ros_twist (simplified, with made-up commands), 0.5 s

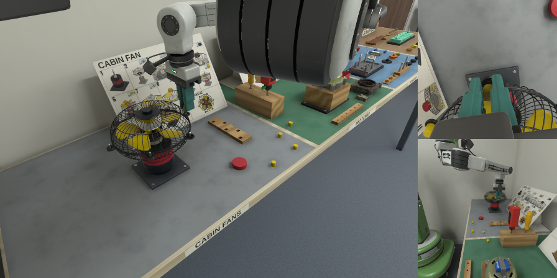R 750 -137 169, 0 0 -100, -100 -1 0, 13. Base. Camera 175 215 531, 65 -48 -59, -63 -78 -7

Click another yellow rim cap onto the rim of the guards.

twist: {linear: {x: 0.000, y: 0.000, z: -0.016}, angular: {x: 0.00, y: 0.00, z: 0.00}}
gripper: {position: 0.000}
cmd_vel: {linear: {x: 0.000, y: 0.000}, angular: {z: 0.000}}
